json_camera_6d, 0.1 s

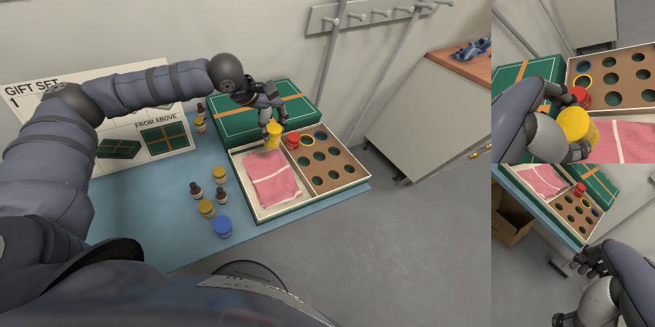R 480 172 301, 0 57 82, -51 -70 49, 66, tips 15 6 125, 21 87 126, 4 87 125, -13 87 122, -28 89 109. L 82 -94 528, 19 72 67, -72 56 -41, 41, tips 16 -18 124, 24 -72 125, 6 -74 125, -10 -43 56, -22 -41 51. Base. Head 14 55. Camera 548, 0 -57 -82
{"right": {"position": [0.480, 0.172, 0.301], "rotation": [-0.858, 0.422, -0.293, -0.514, -0.703, 0.491], "gripper": 0.066, "thumb": [0.015, 0.006, 0.125], "index": [0.021, 0.087, 0.126], "middle": [0.004, 0.087, 0.125], "ring": [-0.013, 0.087, 0.122], "little": [-0.028, 0.089, 0.109]}, "left": {"position": [0.082, -0.094, 0.528], "rotation": [0.668, 0.402, -0.626, -0.719, 0.565, -0.405], "gripper": 0.041, "thumb": [0.016, -0.018, 0.124], "index": [0.024, -0.072, 0.125], "middle": [0.006, -0.074, 0.125], "ring": [-0.010, -0.043, 0.056], "little": [-0.022, -0.041, 0.051]}, "base": [0.000, 0.000, 0.000], "head": [0.246, 0.960]}

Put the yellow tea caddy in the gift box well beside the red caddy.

{"right": {"position": [0.480, 0.172, 0.301], "rotation": [-0.858, 0.422, -0.294, -0.514, -0.704, 0.490], "gripper": 0.065, "thumb": [0.015, 0.007, 0.125], "index": [0.021, 0.087, 0.126], "middle": [0.004, 0.087, 0.125], "ring": [-0.013, 0.087, 0.122], "little": [-0.027, 0.090, 0.109]}, "left": {"position": [0.128, -0.117, 0.545], "rotation": [0.763, 0.320, -0.561, -0.608, 0.650, -0.456], "gripper": 0.026, "thumb": [0.017, -0.039, 0.119], "index": [0.023, -0.062, 0.123], "middle": [0.006, -0.063, 0.122], "ring": [-0.010, -0.042, 0.056], "little": [-0.021, -0.041, 0.051]}, "base": [0.000, 0.000, 0.001], "head": [0.245, 0.959]}
